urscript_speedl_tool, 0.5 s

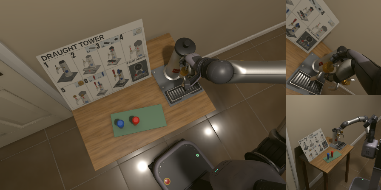R 209 639 314, -1 100 0, -28 0 96, 40, tips 10 13 104, 21 65 105, 5 66 105, -9 35 49. Base. Camera 1668, 6 95 31, 100 -7 0

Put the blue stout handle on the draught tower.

speedl(in_tool([0.001, -0.001, -0.054, 0.00, 0.00, 0.00]), a=5)
rq_move(124)
set_thumb([0.002, 0.002, 0.000])
set_index([0.000, -0.002, 0.000])
set_middle([0.000, -0.002, -0.001])
set_ring([0.000, -0.002, 0.008])
set_base([0.000, 0.000, 0.000])
